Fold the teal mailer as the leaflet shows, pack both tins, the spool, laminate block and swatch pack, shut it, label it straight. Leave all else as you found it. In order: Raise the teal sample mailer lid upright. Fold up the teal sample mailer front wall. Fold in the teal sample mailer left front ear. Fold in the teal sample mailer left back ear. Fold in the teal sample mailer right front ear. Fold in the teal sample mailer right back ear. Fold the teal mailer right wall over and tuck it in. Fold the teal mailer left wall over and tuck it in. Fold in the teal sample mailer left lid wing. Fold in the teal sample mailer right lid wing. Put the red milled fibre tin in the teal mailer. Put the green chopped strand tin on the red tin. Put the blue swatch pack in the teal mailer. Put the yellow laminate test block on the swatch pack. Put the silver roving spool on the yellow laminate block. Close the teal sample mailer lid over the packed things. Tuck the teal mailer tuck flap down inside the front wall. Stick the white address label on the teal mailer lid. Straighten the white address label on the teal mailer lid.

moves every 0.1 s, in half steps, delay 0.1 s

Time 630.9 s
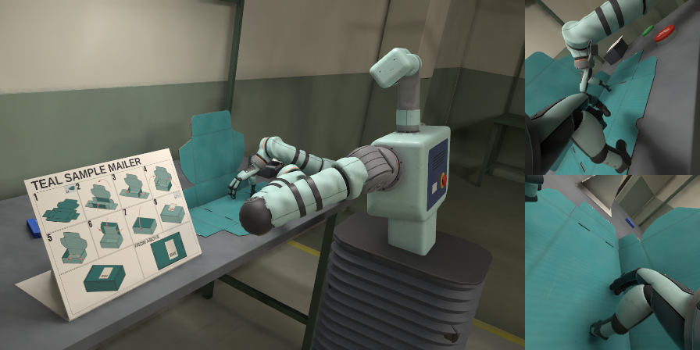C519 R504662667499600500411499454060t512502605i518576606m504574605e595634687 L528656626493598516537518409030t513490591i513432592m505463562e513620528

Rt501502500m499504501
hold
Ri500498500m500501501
R503516503t501507500i500495500m500499500 L503512500496500499500
R503518503 L508534496490500497500
R503520503t500506500i500498500 L508542496488500495500
Rt500505500 L502532501488500495500
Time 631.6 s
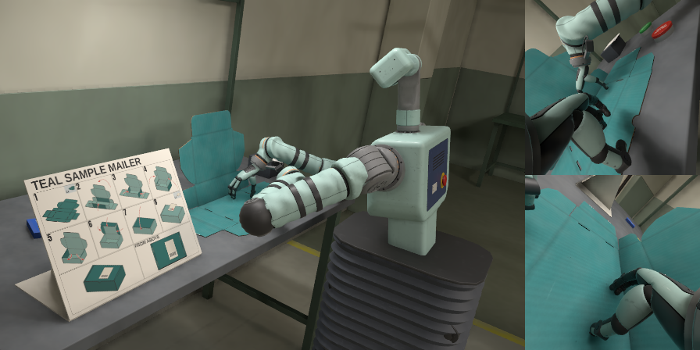C519 R504662667499600500411499454060t512502604i518574605m504574605e595635687 L529662625495599512537513408030t513490591i513432592m505463562e514622530

Rt500504500i500499500m500500501 L496520505490500497500e493496515
R503520503501500498500m500501501 L495514503
Rt500503501i500500501 L493508505
L492502506
L489502507
